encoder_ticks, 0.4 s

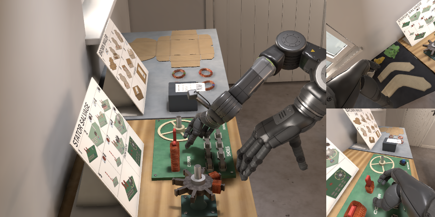R joints 124 36 -122 88 -115 84 -18, 667 -315 77, 55 3 -84, -9 -99 -9, 45, tips 15 17 124, 24 76 125, 7 77 125, -10 40 66, -22 39 59. L joints 135 52 -76 91 -93 101 -141, 527 283 360, -1 0 -100, -100 0 1, 96, tips 15 12 123, 21 -106 124, 4 -106 125, -13 -107 122, -28 -104 102. Torso joints 142. Base. Camera 723 1145 939, 1 -89 -45, -100 1 -5
3455,2462,660,3053,737,3005,1841,45,15,17,124,24,76,125,7,77,125,-10,40,66,-22,39,59,3587,2635,1188,3084,991,3193,441,96,15,12,123,21,-106,124,4,-106,125,-13,-107,122,-28,-104,102,142,0,0,2048

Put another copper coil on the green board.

3452,2535,743,3262,736,2978,2268,45,15,17,124,24,76,125,7,77,125,-10,40,66,-21,39,59,3591,2633,1189,3080,992,3197,440,96,15,12,123,21,-106,124,4,-106,125,-13,-107,122,-28,-104,102,140,0,0,2048
